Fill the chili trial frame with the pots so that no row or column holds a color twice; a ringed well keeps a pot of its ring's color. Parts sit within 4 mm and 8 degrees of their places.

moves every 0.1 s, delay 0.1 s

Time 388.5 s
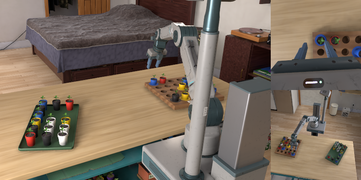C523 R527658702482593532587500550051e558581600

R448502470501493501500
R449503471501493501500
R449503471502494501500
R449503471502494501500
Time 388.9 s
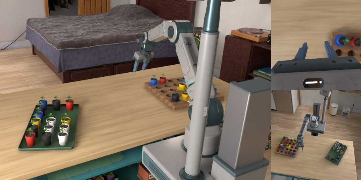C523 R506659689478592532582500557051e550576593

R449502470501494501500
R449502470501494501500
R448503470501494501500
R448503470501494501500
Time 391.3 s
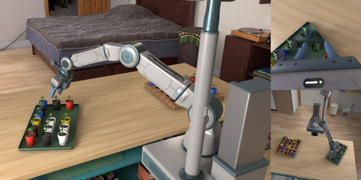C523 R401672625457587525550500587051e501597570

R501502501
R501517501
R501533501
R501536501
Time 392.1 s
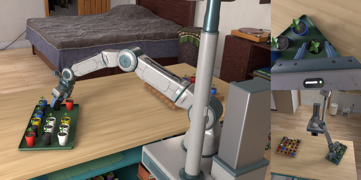C523 R401686626457587525550500587051e499602572

R500499500501500500460
R500499500500500500460
R500500500500500500460
hold
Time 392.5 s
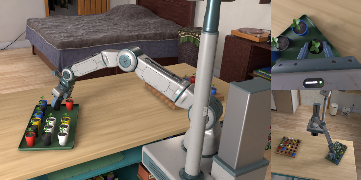C523 R401685625457587525550500587040e498602571

hold
hold
R501481500
R501462500
R501446500
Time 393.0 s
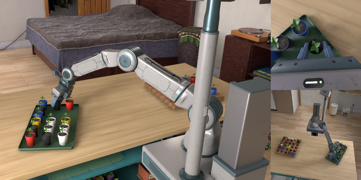C523 R401681626456586525550500587040e500599571

R504445501
R516451508500502500500
R531460515500504500500
R545477521500505500500
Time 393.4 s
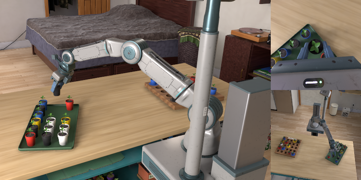C523 R405660628457586526551500586040e507588570

R551492523500506499500
R554502524500506499500
R554505524500506500500
R555506525500506500500
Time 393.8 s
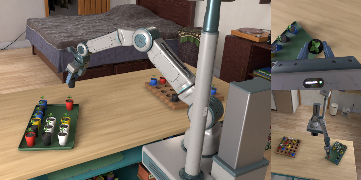C523 R426657638459586530558499581040e519577572

R555506525499506500500
R554505525499506500500
R554505525500507500500
R554505525500507499500
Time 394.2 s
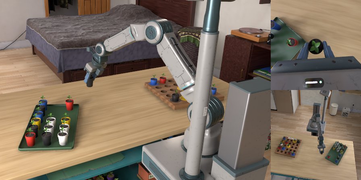C523 R448659649462586533565500576040e530571575

R554506524500506499500
R554506525500506500500
R555506525500506500500
R554505525500507500500
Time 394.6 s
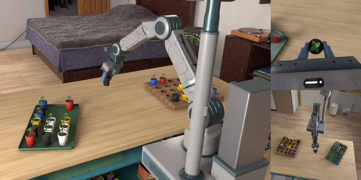C523 R470662660465586536572500570040e541568579

R554506524500507500500
R554506525500506500500
R554505525500506500500
R554506525500506500500
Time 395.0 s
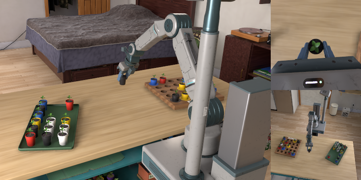C523 R493664671469587539578500563040e551567584

R554506525500506500500
R555506525500507500500
R554505525500507500500
R554505525500506500500
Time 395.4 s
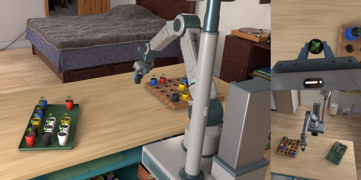C523 R515667682472587542583500555040e561569589

R554505525500506500500
R555507525500506500500
R554506525501507500500
R554506525501507500500
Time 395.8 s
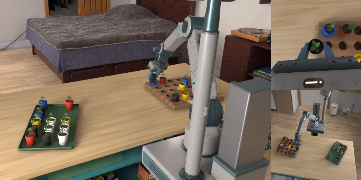C523 R534669691475587543587500549040e569572593

R554505525500506500500
R554505525500506500500
R553505524500506500500
R546505521501506500500
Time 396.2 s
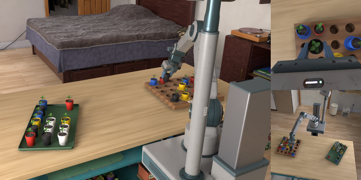C523 R559672704480587546592500540040e580580600

R537504517501505500500
R521502510
hold
hold
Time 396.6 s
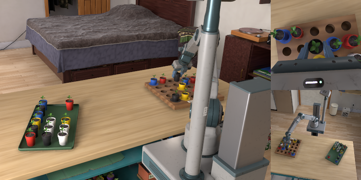C523 R572673710482586547594500535040e584584603

hold
hold
hold
R500510498499500500500
R500521498
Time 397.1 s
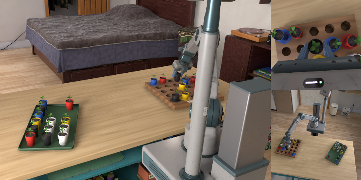C523 R571673710482586548594500535040e584584603

R500528498
R500525499500500500512
R500516499
hold
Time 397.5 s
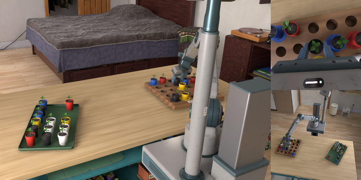C523 R572683709482587547594500535052e585588606

hold
hold
hold
R500482500
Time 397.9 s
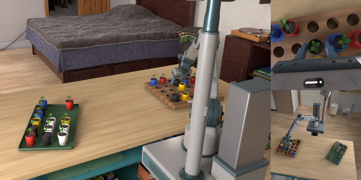C523 R572684709483587547594500535052e585588606

R500463500
R497448499
R492448495500498500500
R477456489501495500500
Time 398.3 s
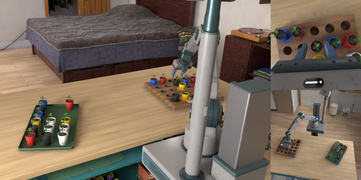C523 R571669709482587547594500535052e584583602

R463468481501493500500
R451483476501491500500
R448494474501491500500
R447500473501490501500
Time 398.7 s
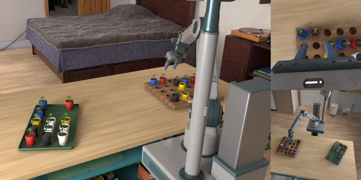C523 R553657699477586546589499546052e578571592

R447502472501490501500
R447502472501490501500
R447502473501490501500
R447502473501490501500
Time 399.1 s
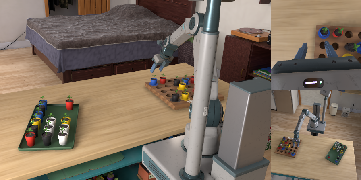C523 R531658687469584544581500558052e573567587

R448502473501491501500
R447502473501491501500
R447502473501490501500
R447502473500490501500
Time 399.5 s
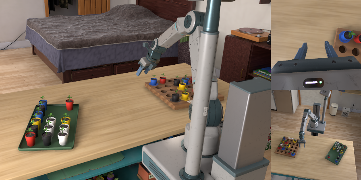C523 R509659675462583540573500568052e566565585

R447501472500490501500
R447502472501490501500
R448502473501490501500
R448502473501491501500
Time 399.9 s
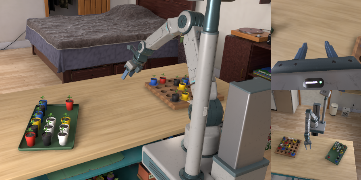C523 R488660663456583535562500578052e559565583

R447502473501491501500
R447502472501490501500
R448501473501490502500
R448502473500490502500
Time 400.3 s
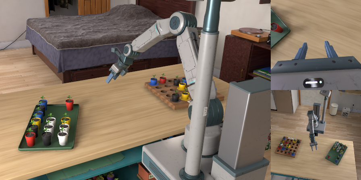C523 R466661652450581530551500586052e550566582

R447502472500490502500
R447502472501490501500
R448501473501491501500
R448501473501491501500
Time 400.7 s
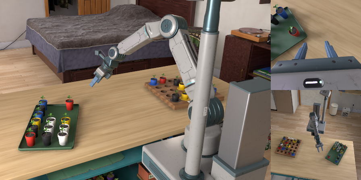C523 R445661639445580523539500592052e539570582

R448502473500490502500
R448502472500490502500
R448502473501491502500e470516496
R448502472501491502500e468518495
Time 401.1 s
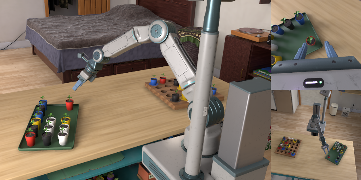C523 R423662628441579516526500597052e528577581

R447502472500490502500e469522496
R448502473500490502500e469525497
R448502473500490502500e468527496
R448505472500491502500e468531496
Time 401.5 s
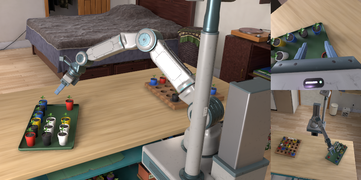C523 R402663616438578507512500599052e514587579

R451510474500491502500
R462518480500493501500
R476522487500496501500
R489515494501498501500
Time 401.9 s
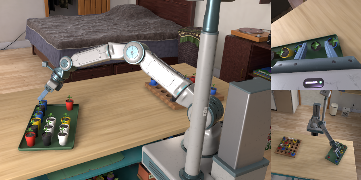C523 R386670606436577501502500600052e503600577

hold
R500499500
hold
R500500501
R500501502499498500500
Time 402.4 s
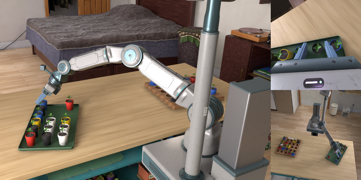C523 R385671606436577501501500600052e502601577

R500504503499496500500
R500519503
R500533502
R500535500
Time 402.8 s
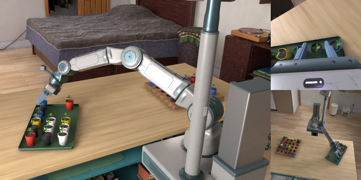C523 R385676607436577498498500600052e502607579

R500525500
R501512500
hold
hold
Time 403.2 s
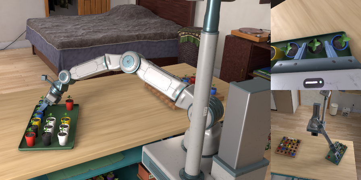C523 R385685607436577498498500600052e501610580

R500499500500500500460
R500499500500500500460
R500500500500499500460
hold
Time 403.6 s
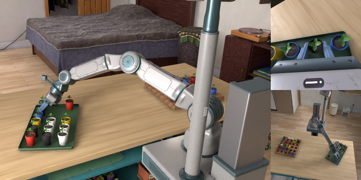C523 R385685607436577498498500600040e501610581

R500500500500500500500
hold
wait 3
R500482500
R501464500
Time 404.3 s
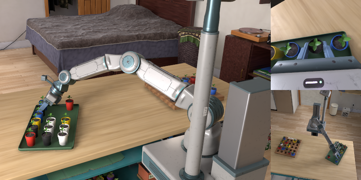C523 R385685607436577498497500600040e501610580

R506449503500501500500
R513449507500503500500
R526459516500506500500
R539472524500508500500
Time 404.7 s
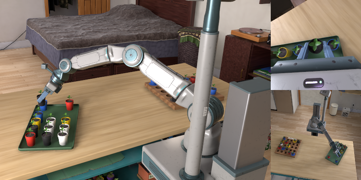C523 R388666609436577500500500600040e507596579

R548486530500510500500
R551494531500510500500
R551499530500511499500
R551499530500511499500
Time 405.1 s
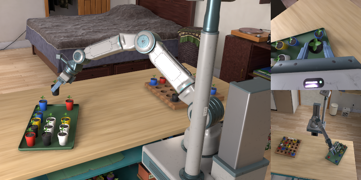C523 R408660621436576509514500599040e521583582

R551499530500511500500
R551499530500510500500
R551500531500511500500
R550500531500511499500
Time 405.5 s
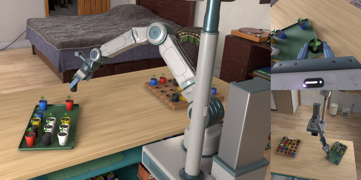C523 R426660633438576518528500596040e531576583

R551500530500511499500
R551499530500511500500
R551499530500511500500
R551500531500511500500
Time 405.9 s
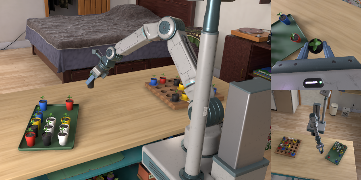C523 R449660648442576528544500590040e544570584

R551500531500511500500
R552500531500511500500
R551499530500510499500
R551499530500510499500
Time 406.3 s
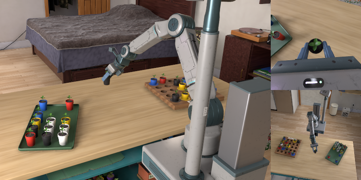C523 R470660661447576537558500582040e554568586

R551500530500511500500
R552500531500511500500
R552500531500511500500
R552499531500511500500
